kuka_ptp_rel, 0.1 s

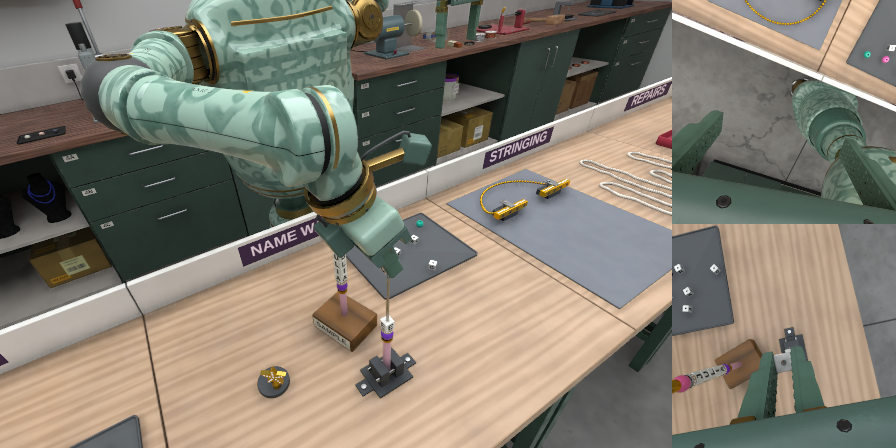R joints 99 34 -96 57 -91 91 -89, 620 -225 256, 6 42 -91, 99 -15 0, 15. L joints 22 133 0 130 162 -93 56, 283 350 395, 0 0 -100, 0 -100 0, 110. Torso joints 371. Base. Camera 858 -472 564, -65 48 -59, 63 78 -7

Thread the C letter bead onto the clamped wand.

R: PTP_REL {A1 -0.45, A2 0.16, A3 0.07, A4 0.22, A5 -0.01, A6 -0.48, A7 0.12}
R: GRIP(10.8)
